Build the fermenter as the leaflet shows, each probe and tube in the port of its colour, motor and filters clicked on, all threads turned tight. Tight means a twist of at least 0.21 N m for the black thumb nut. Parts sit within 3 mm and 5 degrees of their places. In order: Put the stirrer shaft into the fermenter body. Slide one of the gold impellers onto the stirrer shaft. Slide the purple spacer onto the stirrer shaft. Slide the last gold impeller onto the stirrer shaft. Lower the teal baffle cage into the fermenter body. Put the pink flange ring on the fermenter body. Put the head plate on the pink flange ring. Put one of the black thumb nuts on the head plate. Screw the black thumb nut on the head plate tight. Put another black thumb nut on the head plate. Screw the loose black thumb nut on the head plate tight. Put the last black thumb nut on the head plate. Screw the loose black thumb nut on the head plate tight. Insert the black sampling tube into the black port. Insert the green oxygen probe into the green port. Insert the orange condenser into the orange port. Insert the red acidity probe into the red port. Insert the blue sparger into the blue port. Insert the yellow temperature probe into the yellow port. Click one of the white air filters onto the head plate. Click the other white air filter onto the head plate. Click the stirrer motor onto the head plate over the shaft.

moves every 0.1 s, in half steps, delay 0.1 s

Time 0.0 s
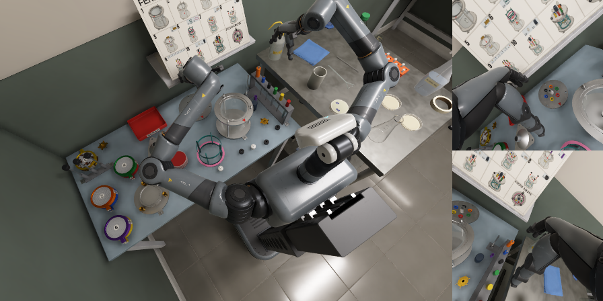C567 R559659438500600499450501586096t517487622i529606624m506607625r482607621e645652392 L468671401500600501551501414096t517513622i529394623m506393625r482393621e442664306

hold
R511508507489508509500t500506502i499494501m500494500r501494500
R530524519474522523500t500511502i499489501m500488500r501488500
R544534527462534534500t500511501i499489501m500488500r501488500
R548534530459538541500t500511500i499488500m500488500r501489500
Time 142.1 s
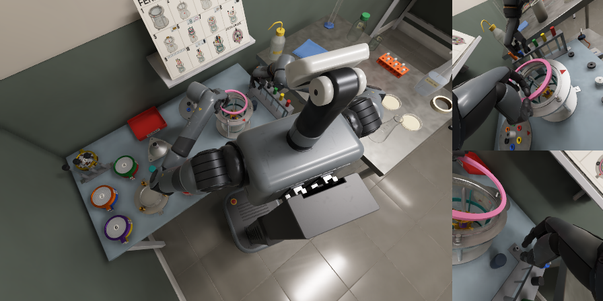C567 R540716437500600500423500564001t517534624i525559625m506544575r487540566e638667379 L493706399500600500436500423000t517464608i525445610m506455563r486457556e443684303

L501514495499500498500
L501528490498500497500
L502532487498500497500
L503530489498500497500
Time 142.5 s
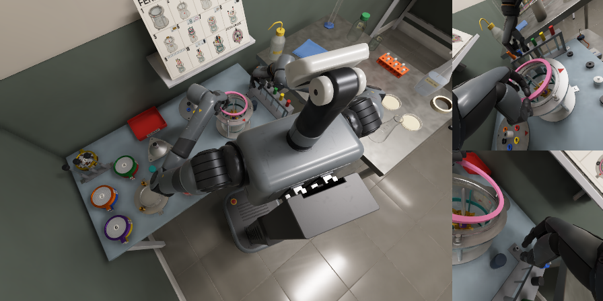C567 R540716437500600500423500564001t517534624i525559625m506544575r487540566e638667379 L493710398501600499436500423000t517464608i525445610m506455563r486457556e444684301

L503524493
L503518501
L506508506t506474483i498527474
L508502509
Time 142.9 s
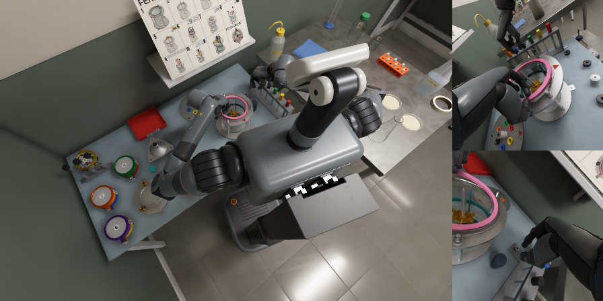C567 R540716437500600500423500564001t517534624i525559625m506544575r487540566e638667379 L494715397502600498436500423000t517464608i525445610m506455563r486457556e445685299

L509502507501500497500
L504508502504500495500
L500510500508500493500
L499510498509500492500
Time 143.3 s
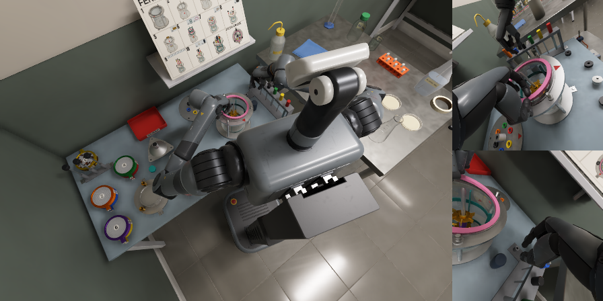C567 R540716437500600500423500564001t517534624i525559625m506544575r487540566e638667379 L495716398504600499436502423000t517464608i525445610m506455563r486457556e446686299

L499512498508498490500
L500512500507498491500
L500508500
L500502500502500499500
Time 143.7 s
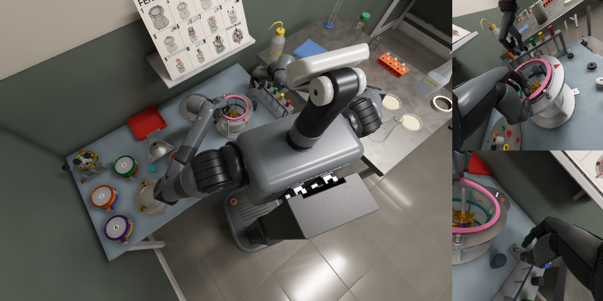C567 R540716437500600500423500564001t517534624i525559625m506544575r487540566e638667379 L495719398510599505437510423000t516464608i525445610m506455563r486457556e447687294

hold
hold
Lt503486493i499516488
Lt500499500i500501500
Lt500501500i500499500
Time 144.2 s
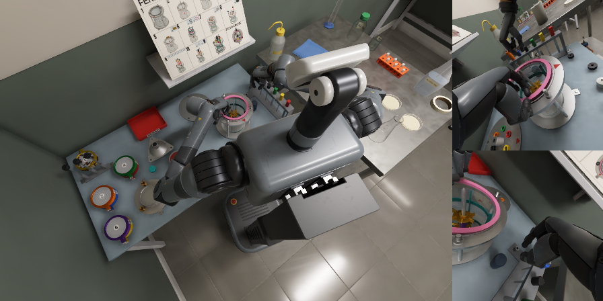C567 R540716437500600500423500564001t517534624i525559625m506544575r487540566e638667379 L495719398511599506437511423000t516464608i525445610m506455563r486457556e447687294

Lt500502500i500498500
Lt500503500i500497500
Lt500504500i500496500
Lt500510501i501491500m500501504r500502504
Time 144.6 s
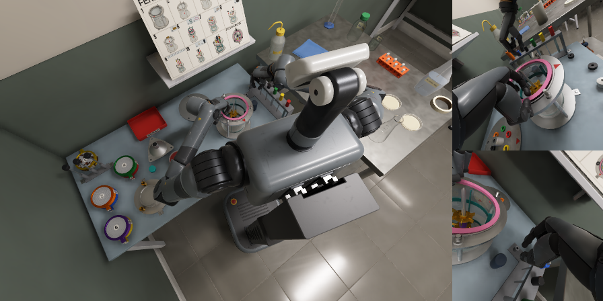C567 R540716437500600500423500564001t517534624i525559625m506544575r487540566e638667378 L495719398511599506437511423000t517465607i525444610m506455563r486457556e447687294

Lt501511501i501493499m500500506r500503506
Lt501510501m500500506r500502507
Lm500500506r500501506
Lt500498500m500500505r500500505
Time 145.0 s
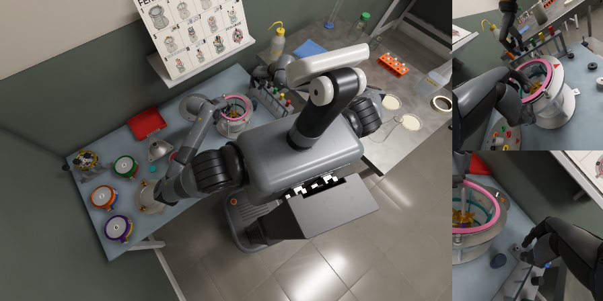C567 R540716437500600500423500564001t517534624i525559625m506544575r487540566e638667378 L495719398511599505437511423014t517476608i526436609m506455569r487460562e447687294

Lt500495500m500501505
hold
hold
L500476500
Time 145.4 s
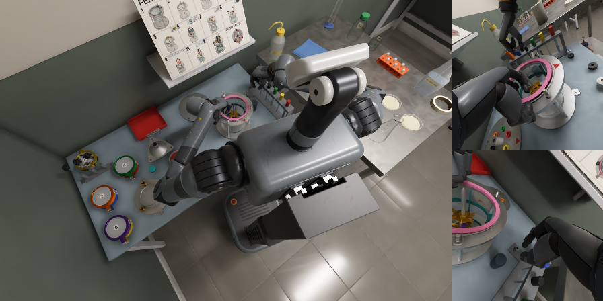C567 R540716437500600500423500564001t517534624i525559625m506544575r487540566e638667379 L495719398511599505437511423010t518472608i526436609m506456575r487460566e447687294

L500454500
L500448500
L500454500
L500472500
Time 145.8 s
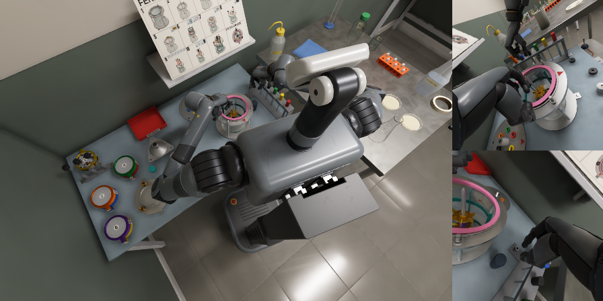C567 R540716437500600500423500564001t517534624i525559625m506544575r487540566e638667379 L495710398511599506437511423009t518472608i526436609m506457575r487460566e445686295

hold
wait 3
Lt500500501i500499502m500500501
Lt499507508i501491510m500499511
Lt499521515i502475516m500486533
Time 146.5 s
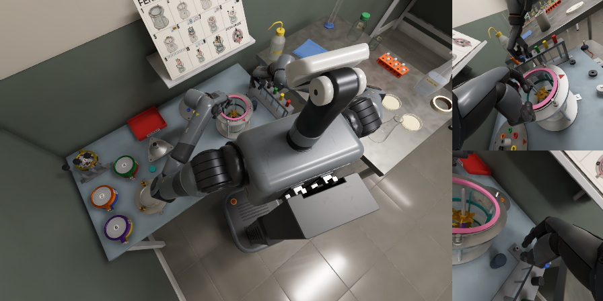C567 R540716437500600500423500564001t517534624i525559625m506544575r487540566e638667379 L495708398511599505437511423009t518472608i526436609m506457575r487460566e444685296

Lt499533513i503466512m500458546
Lt500534506i503469504m500445538
Li502484499m500450518
Li501492499m500471503
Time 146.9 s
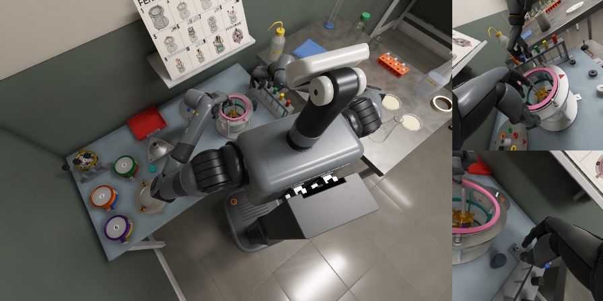C567 R540716437500600500423500564001t517534624i525559625m506544575r487540566e638667379 L495708398511599505437511423072t516501623i528401625m506423622r487460566e444685296

Lm500487499
hold
hold
hold
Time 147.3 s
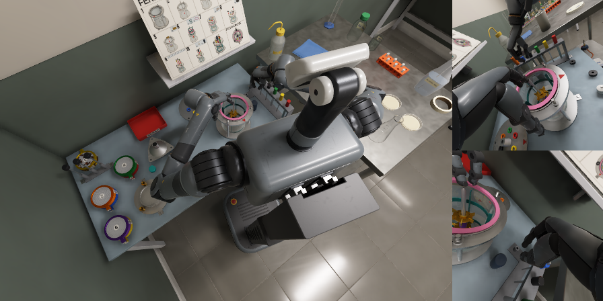C567 R540716437500600500423500564001t517534624i525559625m506544575r487540566e638667379 L495708398511599506437511423096t517512622i529395624m506393624r487460566e444685296

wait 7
L479498508498490501500t500489502i500504501m500505500
L454496516499480503500t500484502i499510501m500510500
L437502515499474503500t500483501i499511500m500512500
L430510511498470504500t500488500i499509499m500512500
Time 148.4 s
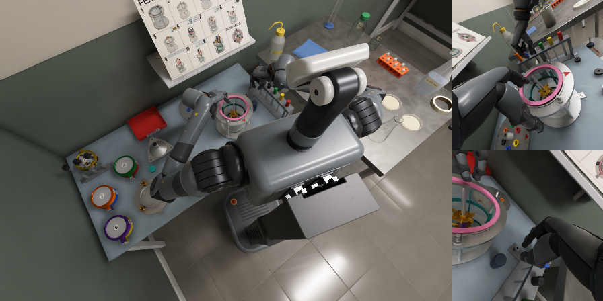C567 R540716437500600500423500564001t517534624i525559625m506544575r487540566e638667379 L492708399510599505441510420094t517508623i529399625m506396624r487460566e444685296

L432522510498466504500t500489500i499508499m500512500
L437532515498466504500t500491500i499511500m500512500
L450544521498468504500t500493500i499512500m500512500
L458552532498468504500t501484499i500504501m500503500r500500499
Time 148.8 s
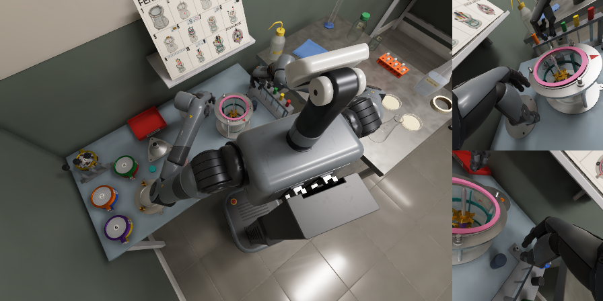C567 R540716437500600500423500564001t517534624i525559625m506544575r487540566e638667379 L475712402506600506464507407060t517489624i527413625m506413624r487460566e445685292

L469558542498466504500t500499500i500501500m500501500r500500501e537528522
L473562549498466504500t500498500i500503500m500503500r500501500e541528534
L476562557498468504500t500506500i500503499m500504500r500500501e540524544
L476560561497468502500m500503500
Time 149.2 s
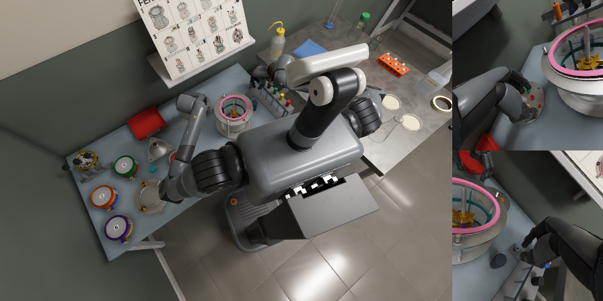C567 R540716437500600500423500564001t517534624i525559625m506544575r487540566e638667379 L468723409503600504485505401046t517481623i527418625m506417624r487460566e451690297

L471554564497466502500
L465552570498466504500t500501500
L462546569498468504500
L461538563498472501500
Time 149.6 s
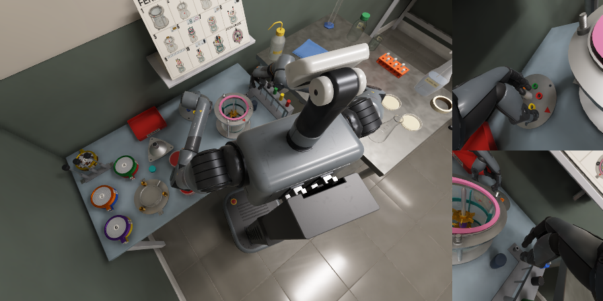C567 R540716437500600500423500564001t517534624i525559625m506544575r487540566e638667379 L460737425501600501514501401048t517485623i526421624m506421625r487460567e459693310

L464528549498478501500
L472518535499484503500
L485508518501492502500
hold
